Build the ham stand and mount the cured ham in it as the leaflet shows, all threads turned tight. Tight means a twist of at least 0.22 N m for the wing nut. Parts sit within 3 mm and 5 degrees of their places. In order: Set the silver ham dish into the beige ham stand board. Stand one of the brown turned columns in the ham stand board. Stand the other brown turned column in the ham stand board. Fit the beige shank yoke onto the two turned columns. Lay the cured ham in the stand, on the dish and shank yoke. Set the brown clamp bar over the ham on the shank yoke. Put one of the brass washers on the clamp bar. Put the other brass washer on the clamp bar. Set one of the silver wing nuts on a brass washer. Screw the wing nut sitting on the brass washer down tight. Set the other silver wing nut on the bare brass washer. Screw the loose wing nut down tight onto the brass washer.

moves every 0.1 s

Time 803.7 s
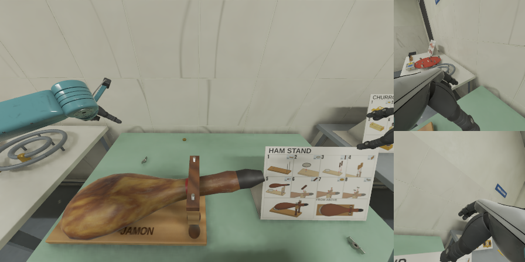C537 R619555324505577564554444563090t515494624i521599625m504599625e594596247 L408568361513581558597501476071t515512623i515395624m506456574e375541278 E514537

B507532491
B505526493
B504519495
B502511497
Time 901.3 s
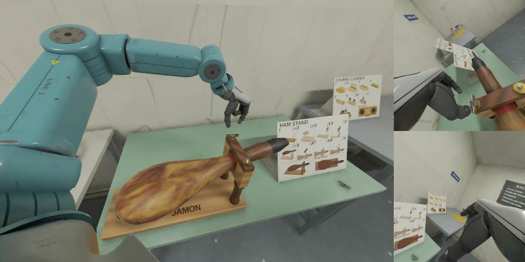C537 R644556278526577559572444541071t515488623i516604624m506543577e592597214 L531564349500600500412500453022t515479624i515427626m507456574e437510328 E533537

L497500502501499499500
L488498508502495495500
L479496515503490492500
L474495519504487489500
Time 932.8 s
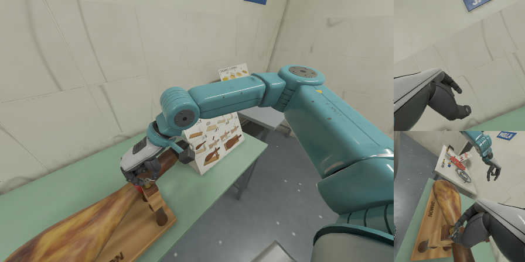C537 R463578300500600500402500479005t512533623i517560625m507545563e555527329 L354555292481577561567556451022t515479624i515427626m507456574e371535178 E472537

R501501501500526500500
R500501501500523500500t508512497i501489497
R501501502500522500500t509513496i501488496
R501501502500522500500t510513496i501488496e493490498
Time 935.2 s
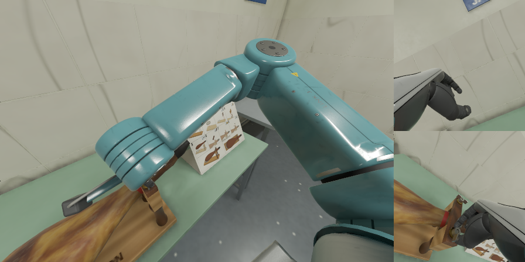C537 R462577299499600499454500589004t501532623i518558625m507544572e530515323 L355555292481577561567556451022t515479624i515427626m507456574e371535177 E472537

hold
R500500500500500500500
hold
hold
hold
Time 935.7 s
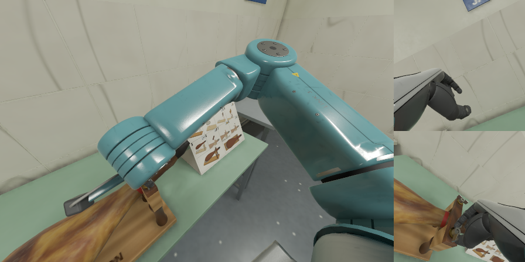C537 R462577299498600499452500588004t501532623i518558626m507544572e531515323 L355554292481577561567556451022t515479624i515427626m507456574e371535177 E472537

R502501500501497499500t511503501i499500500
R504501501501486499500t511499501i499504500m500500501
R504501501500479499500t509494501i498510500
R503500501500478499500t509490501i498513500m500500502
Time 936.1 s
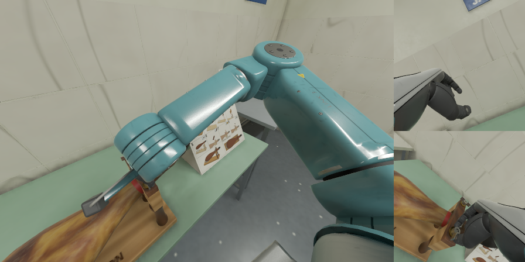C537 R463577300499600499437500578006t507532623i517561625m507544573e537517325 L355555292481577561567556451022t515479624i515427626m507456574e372535178 E472537

R502493501500486500500t509489501i498513500
R501484501t509491501i498511500
R500475501t507494500i498507499
R500472500i498504500e505483494
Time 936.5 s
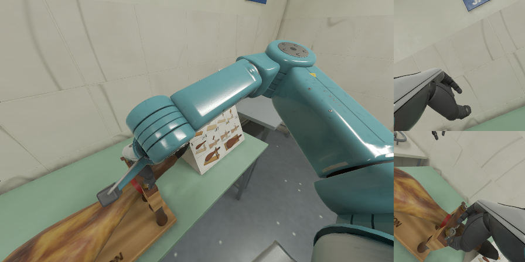C537 R464573300499600499428500569024t515520624i516574625m507544574e542515325 L355555292481577561567556451022t515479624i515427626m507456574e371535177 E472537

R500474500t501500500i499499500e505483494
R500478500t498502500i501497500
R500487500t497503500i501496500
hold
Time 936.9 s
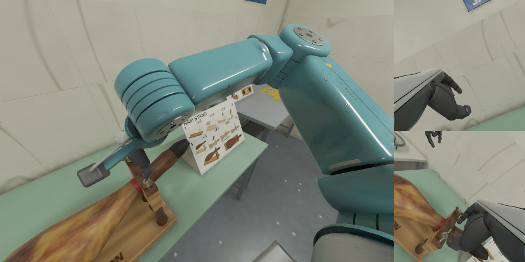C537 R464563300499600499428500569024t517520624i515574625m507544574e543510324 L355555292481577561567556451022t515479624i515427626m507456574e371535178 E472537

hold
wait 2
Rt500499501i500501501
Rt500492502i501510502m499501512
Rt500480502i501518502m498509532
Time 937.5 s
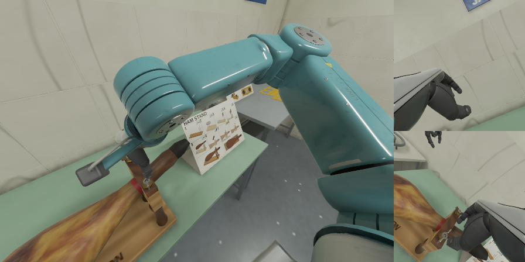C537 R464563300499600499428500569029t515517626i516578627m506543581e543510324 L355555292481577561567556451022t515479624i515427626m507456574e371535178 E472537

Rt500473499i502527499m497537547
Rt500475497i503521498m497558538
Ri505515497m499553519
Rt500492498
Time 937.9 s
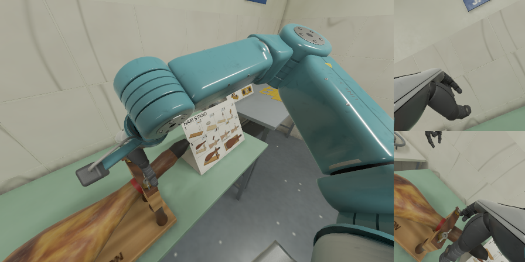C537 R464563300499600499428500569096t515490624i520604625m503600626e543510324 L355555292481577561567556451022t515479624i515427626m507456574e371535178 E472537

Rm501512499
hold
R500503507501501499500t500505501i500494501m501494500
R501508518502501498500t500511501i500489501m500488500
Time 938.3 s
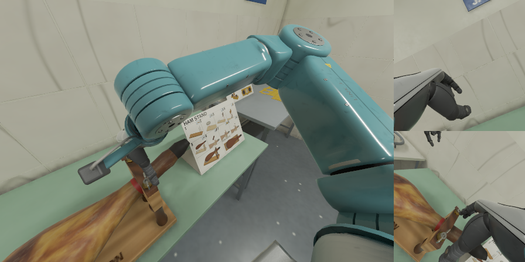C537 R464564302500600500429500570096t515491624i521601626m504602625e543510324 L355555292481577561567556451022t515479624i515427626m507456574e371535178 E472537

R501514530504502496500t500512501i500489500m500488500
R501519538505503495500t500513500i500493499m500489500
R501518537505503495500t500505500i500494499m500495500
R501514529504502496500t500505500m500495500
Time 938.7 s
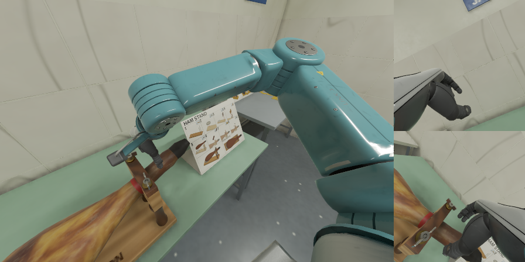C537 R465571316507600506431501572072t515504624i521590625m504590625e545515326 L355555292481577561567556451022t515479624i515427626m507456574e371535178 E472537

R501509519503502498500t500504500i500497500m500499500
R501506512502501499500t500513500i500494500m500496499
R500504507t500503500i500498500m500499500
R500502504t500498500i501500500m500499500
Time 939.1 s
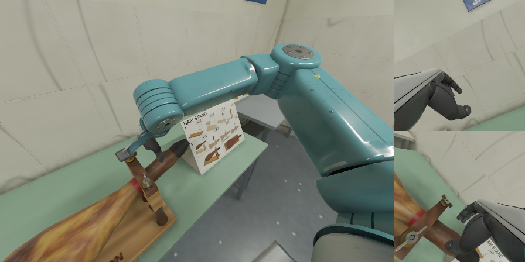C537 R465573321509599508432500573060t515511625i521585625m504588625e546517327 L355555292481577561567556451022t515479624i515427626m507456574e371535178 E472537

Ri500502500
hold
hold
R501511501e499501500
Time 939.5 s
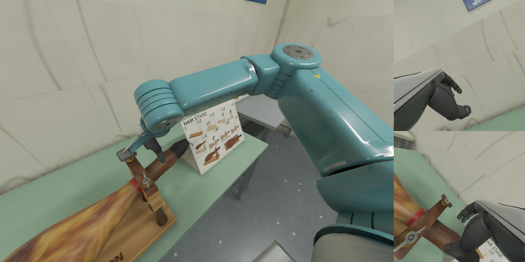C537 R465574322509599508432500573066t515507624i521587625m504588625e546517327 L355555292481577561567556451022t515479624i515427626m507456574e371535178 E472537

R502522501
R502528502
R502528502
R502525502500501500500
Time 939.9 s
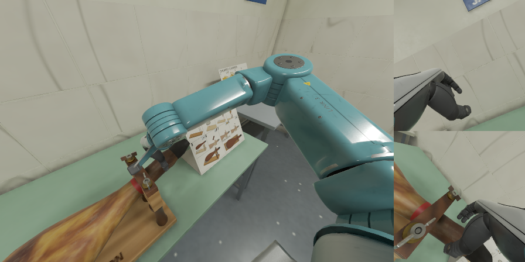C537 R466585322509599508432500573066t515506624i521587625m504588625e545522328 L354555292481577561567556451022t515479624i515427626m507456574e371535178 E472537

R502521502
R501517501
R501513501
R501508500
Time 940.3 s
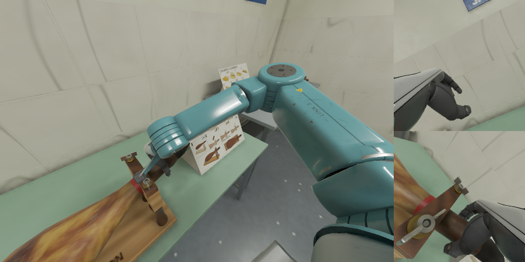C537 R466592323509599508433500574066t515506624i521587625m504588625e545526329 L354555292481577561567556451022t515479624i515427626m507456574e371535178 E472537

hold
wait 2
Rt500505500i500495500m500495500
hold
Ri500495500m500495500
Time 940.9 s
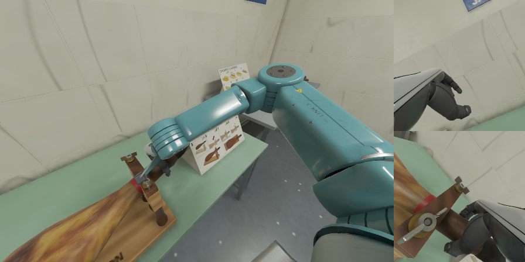C537 R466592323509599508433500574059t515509624i521583625m504584625e545527329 L354555292481577561567556451022t515479624i515427626m507456574e371535178 E472537

Rt500504500i500495500m500495500
Rt500504500i500495500m500495500
Rt500504500i501500500m500495500
Rt500504500i500501500m500501500
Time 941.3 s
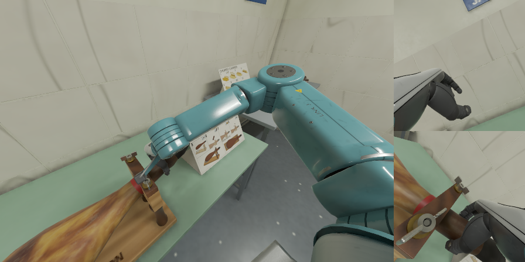C537 R466592323509599508433500574052t515513625i521581625m504580626e545527329 L355555292481577561567556451022t515479624i515427626m507456574e371535178 E472537

Rt500505500i500496500m500498500
Rt501518497i499486498m500493498
Rt502529493i499478496m500487497
Rt502532491i499477495m500487496
Rt502533491i500476495m500486497
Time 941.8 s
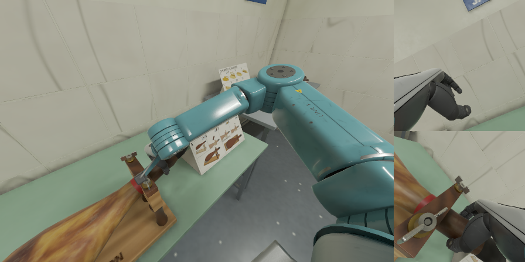C537 R466592323509599508433500574046t515517624i521578625m504579625e545527329 L354555292481577561567556451022t515479624i515427626m507456574e371535178 E472537

Rm500486497
hold
R501497501
R504496504
R507495506
R509493508
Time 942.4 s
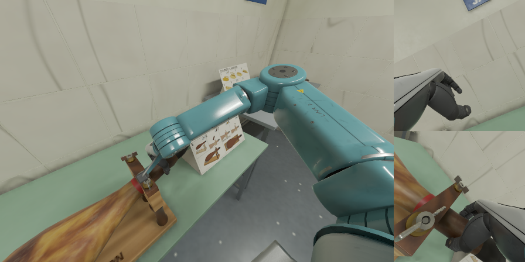C537 R468592323509599508432501573047t518517624i522578625m504578625e547527329 L355555292481577561567555451022t515479624i515427626m507456574e372535178 E472537

R509493509
Rt499533490
hold
hold
R505493507
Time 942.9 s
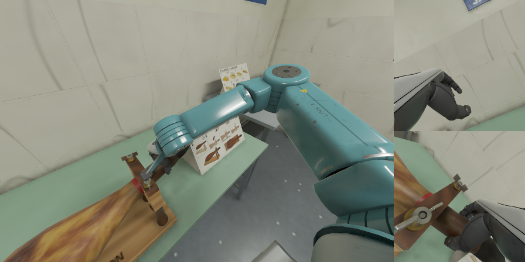C537 R469592324509599507431501573046t521517624i523578626m505578625e549527329 L355555292481577561567555451022t515479624i515427626m507456574e372535178 E472537

R506493508
Re506492499
R506493508
hold
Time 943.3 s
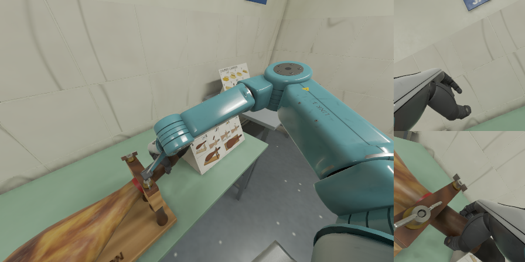C537 R469591324510599507431501573046t521517624i523578626m505578625e549525329 L355555292482577561567555451022t515479624i515427626m507456574e372535178 E472537

hold
R505493508
hold
R506493508
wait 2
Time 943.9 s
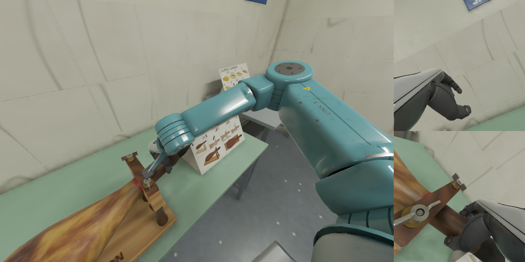C537 R469591324510599507431501573046t521517624i523578626m505578625e549525329 L355555292481577561567555451022t515479624i515427626m507456574e372535178 E472537

hold
hold
R502496505t498517497i498488498m500493499
R500498503t501500500i500500501m500499500
R498499501t500499500i500501500m500501500
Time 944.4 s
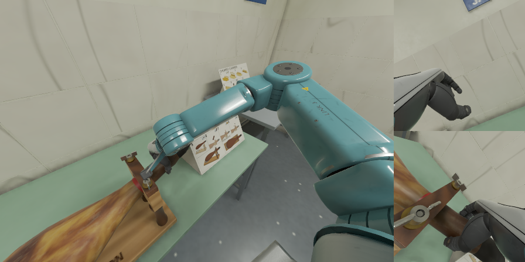C537 R469591325510599508432501573049t522515625i523579626m505579626e548526329 L355555292481577561567556451022t515479624i515427626m507456574e371535178 E472537

R497501499t500499500i500502500m500502500
R497502498t499500500i500502500m500503500
R498500499t500499500i500503500m500503500
R498491499t498492500i500508500m500508500
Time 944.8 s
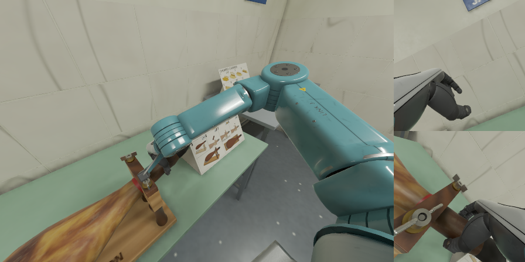C537 R468592324509599508432500574053t521513625i523581626m505581626e547526329 L355555292481577561567556451022t515479624i515427626m507456574e371535178 E472537

R498480498t496490499i499507499
R498474498t495492499i498505499m500504499
R498472498t496498500
R498471498t498501500i499500500
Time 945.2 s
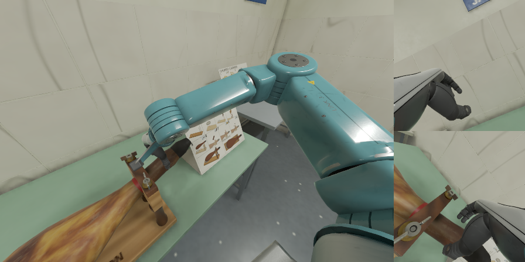C537 R467580323509599508433500574068t516504624i521588625m505587625e547521328 L355555292481577561567556451022t515479624i515427626m507456574e371535178 E472537

R497471497
R497473497e499482494
R498477498t500501500
R499485499
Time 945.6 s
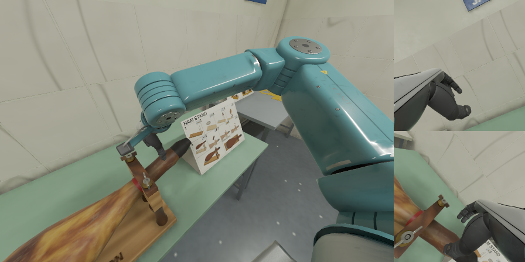C537 R466570322509599508433500574066t516506624i521587625m505587625e547514326 L355555292481577561567556451022t515479624i515427626m507456574e371535178 E472537

hold
hold
hold
R503489500t499495500i500505500m500505500
R507478501t499490500i500511500m500511500
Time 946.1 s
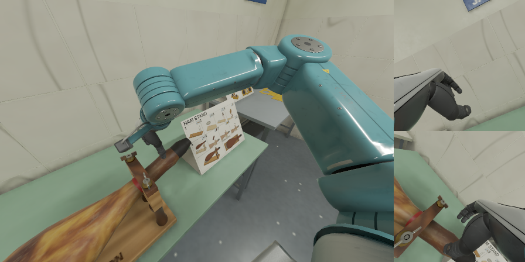C537 R466568322509599508432500574068t516505624i521588625m505588625e548513325 L355555292481577561567556451022t515479624i515427626m507456574e371535177 E472537

R510468502t500485500i500514500m500516501
R512464502t500486499i500511500m500515501
R512461502i500507499m500509500
R512463502i500504499
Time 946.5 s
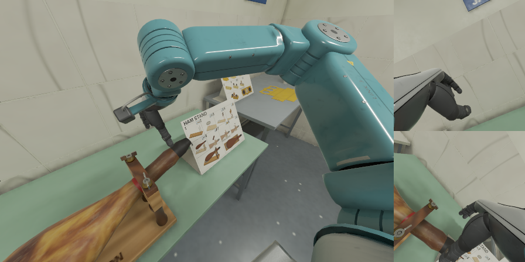C537 R471553323509599508432500574096t515489623i522603625m504605626e554508323 L355554292481577561567556451022t515479624i515427626m507456574e371535177 E472537

R510470502e509488493
R507478501e507488493
R504486501e504493496
R502491501
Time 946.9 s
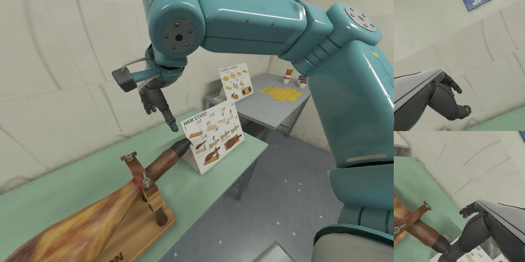C537 R474543324509599508433500574096t515488623i522606624m504606625e557504321 L355555292481577561567556451022t515479624i515427626m507456574e371535178 E472537

R502495500
hold
R500499500
hold
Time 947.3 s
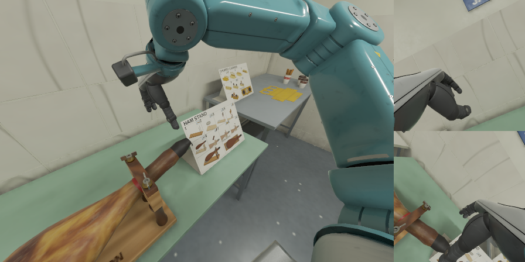C537 R474542324509599508433500574096t515488623i522606624m504606625e557504320 L355555292481577561567556451022t515479624i515427626m507456574e371535178 E472537

hold
hold
hold
hold
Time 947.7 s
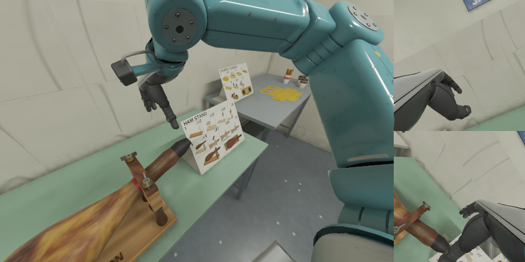C537 R474542324509599508433500574096t515488623i522606624m504606625e557504320 L355555292481577561567556451022t515479624i515427626m507456574e371535178 E472537

hold
hold
hold
hold
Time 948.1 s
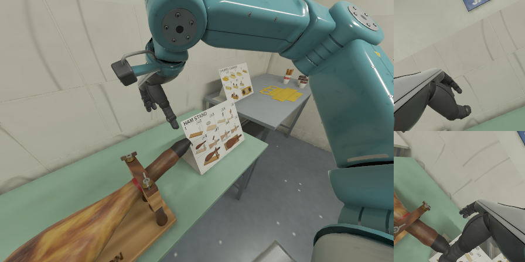C537 R474542324509599508433500574096t515488623i522606624m504606625e557504320 L355555292481577561567556451022t515479624i515427626m507456574e371535178 E472537

done
